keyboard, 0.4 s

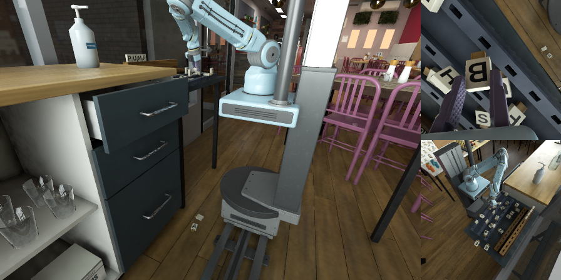R -72 111 1231, 17 93 31, 60 15 -78, 31. Base. Camera 982, 1 42 91, 100 -3 0

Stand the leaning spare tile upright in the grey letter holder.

> d15 r7 w9 k8 e27 j23 x10
